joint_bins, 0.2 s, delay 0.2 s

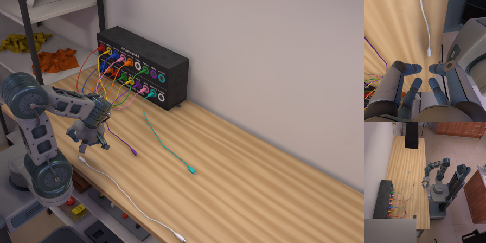R joints 96 -84 -11 144 -41 42 -112, 266 -30 104, 5 49 -87, -65 68 35, 31, tips 0 -25 158, 25 0 157, 0 25 157, -25 0 157. Torso joints 573. Base. Camera -324 -940 1026, 63 48 -62, 64 -77 5

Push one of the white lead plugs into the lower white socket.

123 130 125 133 130 125 128 50 128 128 128 128 128 128 128 128 128 128 128 128 126 128 128 128
